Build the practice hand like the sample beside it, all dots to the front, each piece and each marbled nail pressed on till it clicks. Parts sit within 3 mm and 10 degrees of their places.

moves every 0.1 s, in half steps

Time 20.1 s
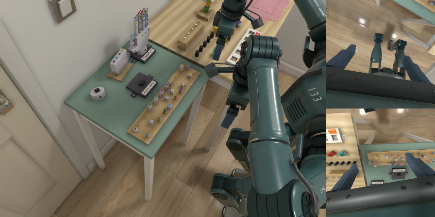C557 R557652413501600500464500407110e608609466 L552645345499600501537500593110e550603271

hold
B501501501
B505505502
B510511504
B514517506
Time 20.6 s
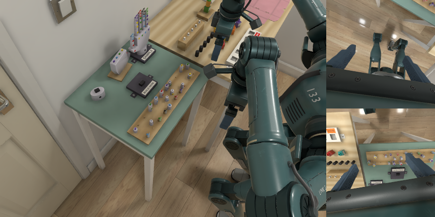C557 R554652412500600500464500407110e605609464 L550645344499600501536500593110e548603269

B518522508
B523527509
B526531510
B529534512
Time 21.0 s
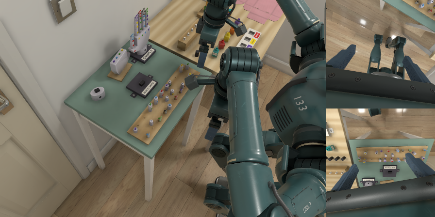C557 R540652403500600500467500406110e590609457 L538645335499600501534500594110e538603261

B531536513
B532538513
B532538513
B532538514
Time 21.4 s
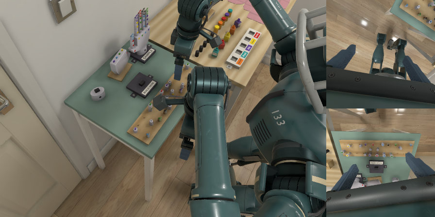C557 R521652389501600500470500405110e568609445 L521645321499600501530500595110e524603247

B531537514
B530536512
B528533511
B524529510
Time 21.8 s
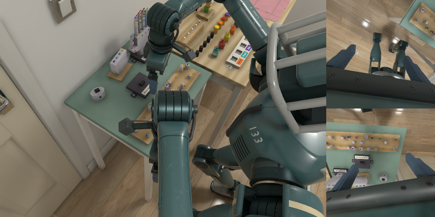C557 R502652375501600500474500404110e548609433 L505645307499600501527500596110e510603233

B520524509
B517519507
B513514505
B508509503
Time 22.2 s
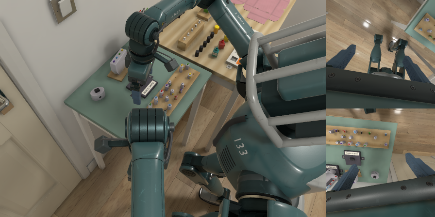C557 R491652367501600500476500403110e536609426 L496645299499600501525500597110e503603225

hold
hold
hold
hold
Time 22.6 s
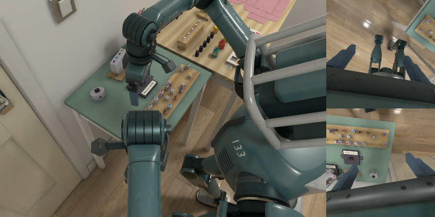C557 R491652366500600500476500403110e535609425 L495645298499600500524500597110e502603224

hold
R486514512500510500500
R471528525500524500500
R457540537500542500500
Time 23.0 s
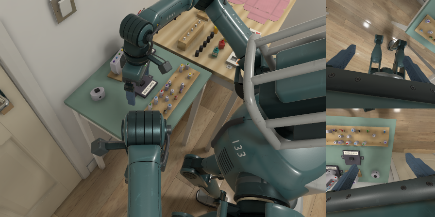C557 R488655369501600500469500405110e534610426 L495645298499600501524500597110e502603224

R449544542500558500500
R447548543500570500500
R447550543500578500460e491512499
R447552543502580501460
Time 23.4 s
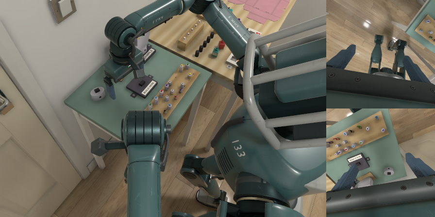C557 R477665377501600500428501430110e533614426 L495645298499600500524500597110e502603224

R446550544502578501460
R446550544499578502460
R448550544499578502464
R448552544502578501500
